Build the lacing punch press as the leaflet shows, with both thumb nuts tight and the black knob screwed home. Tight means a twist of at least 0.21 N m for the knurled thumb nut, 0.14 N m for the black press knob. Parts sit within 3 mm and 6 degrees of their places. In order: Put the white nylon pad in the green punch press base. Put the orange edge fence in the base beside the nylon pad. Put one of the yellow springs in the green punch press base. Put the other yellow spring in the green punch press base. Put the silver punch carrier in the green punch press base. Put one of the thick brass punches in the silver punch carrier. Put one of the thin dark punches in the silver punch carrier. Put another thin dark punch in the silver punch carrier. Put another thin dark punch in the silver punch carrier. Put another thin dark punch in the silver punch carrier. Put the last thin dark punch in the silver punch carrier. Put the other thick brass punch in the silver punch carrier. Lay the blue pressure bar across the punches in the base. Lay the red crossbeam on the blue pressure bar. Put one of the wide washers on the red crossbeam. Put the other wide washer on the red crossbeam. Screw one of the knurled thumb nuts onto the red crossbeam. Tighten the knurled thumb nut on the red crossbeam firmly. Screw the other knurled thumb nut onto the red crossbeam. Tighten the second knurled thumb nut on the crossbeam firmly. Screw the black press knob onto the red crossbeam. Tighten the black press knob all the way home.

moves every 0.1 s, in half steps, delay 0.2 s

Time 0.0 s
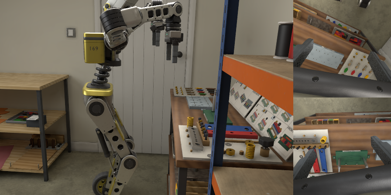C514 R528529537500600500488500599110e468489499 L513516623500600500487500599110e508463695

hold
R500506500 L500506500
R500518500e500518500 L500518500e500518500
R500536500e500536500 L500536500e500536500
R500548500e500546500 L500548500e500546500
R500554500e499546498 L500552500e503548500
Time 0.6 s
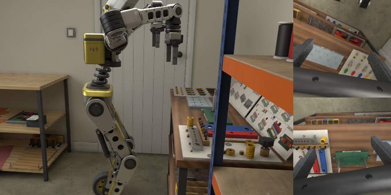C514 R528532537500600500488500599110e468490499 L513519623500600500487500599110e508464695

R500548500e499544498 L500546500e503544500
R500538500e500540500 L500540500e500540500
R500534500e500538500 L500536500e497538500
R500526500e501536502 L500526500e494534499
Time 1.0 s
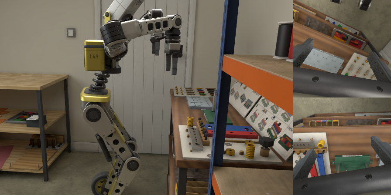C514 R528542537500600500488500599110e468500499 L513529623500600500487500599110e508474695

hold
hold
hold
R500502500
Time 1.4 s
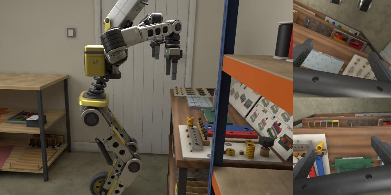C514 R528546537500600500488500599110e468507499 L513534623500600500487500599110e507481695

hold
hold
B500500496
B501500490
B502500483
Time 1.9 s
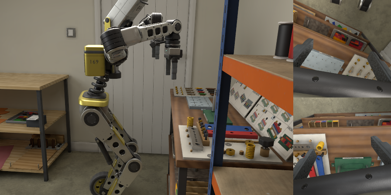C514 R528546537500600500488500599110e468507499 L513534623500600500487500599110e507480695

B503500477
B503500472
R499500498 B504500466
B504500460
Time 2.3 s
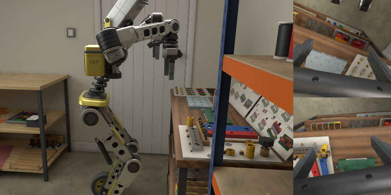C514 R525546533500600500492500600110e463507498 L514534620500600500492500600110e511480692

B505500454
B505500449
B506499444
L499500498 B507499440
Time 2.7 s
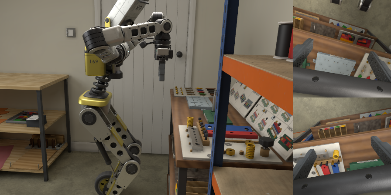C514 R515546524500600500504500600110e450507497 L515534612500600500504500600110e520480684

R499502498 B507500435
B507500431
B508499427
B508499424
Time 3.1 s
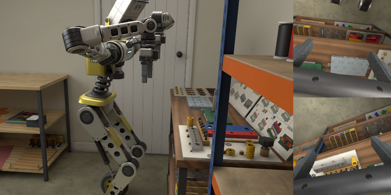C514 R499547513500600500522500598110e430507498 L514534599500600500521500598110e532480669

R500500500 B508500422
L500500500 B509500419
B509499417
R499500498 B509499416
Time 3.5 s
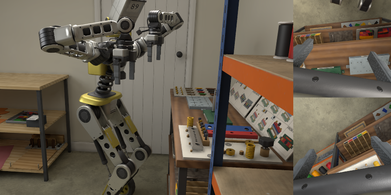C514 R475547504500600500543500590110e405507505 L510534584500600500543500590110e543480648

B509499415
B509499414
B509499414
B510500414
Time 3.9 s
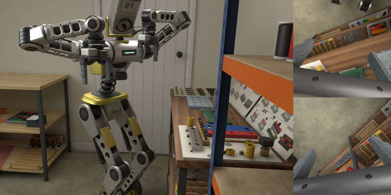C514 R448546500500600500564500577110e380507518 L501534569500600500564500577110e550480622

B510500415
B509499416
B508499418
B508499420
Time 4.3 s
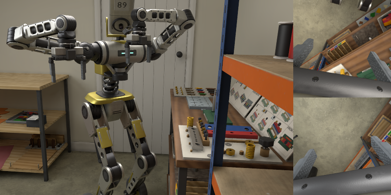C514 R420546503500600500582500558110e359507538 L489534556500600500582500558110e550480595

B508500423
B508500426
B508500429
B508499433
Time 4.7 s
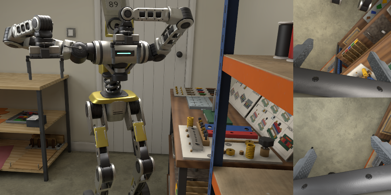C514 R395546512500600500593500536110e344507561 L475534547500600500593500537110e543480570

B507499437
B506500441
R502500499 B505500446
B505500452
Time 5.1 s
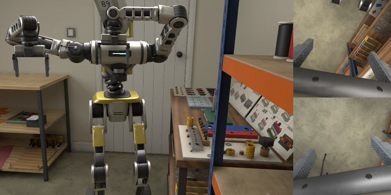C514 R376546524500600500599500517110e336507582 L462534542500600500599500517110e533480551

B505500457
B504500462
B504500468
B503500475
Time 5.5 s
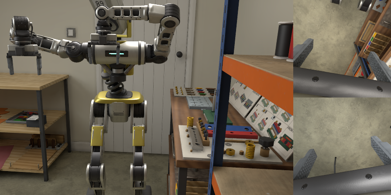C514 R364546535500600500600500502110e333507599 L452534541500600500600500502110e524480539

L502500499 B502500481
B501500487
R502500499 B501500493
B498500498
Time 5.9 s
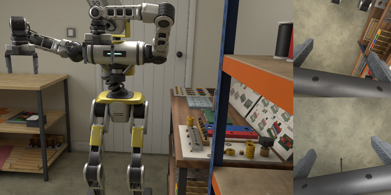C514 R359546542500600500600500494110e333507608 L446534540500600500600500494110e518480533

B488500500
L501500502 B475500500
B463500500
B453500499
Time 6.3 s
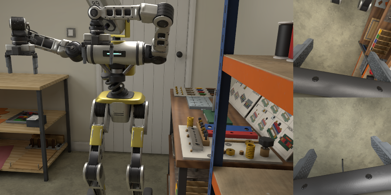C514 R358547544500600500600500493110e333507610 L445534542500600500600500493110e517480534

B445500499
B439500500
B436500500
B435500500
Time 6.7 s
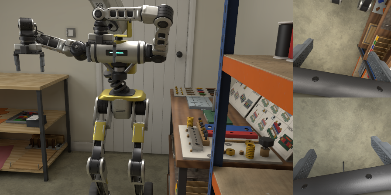C514 R360547564500600500600500493110e334507630 L447534561500600500600500493110e519480553

B438500500
B444500500
B452500500
B462500500
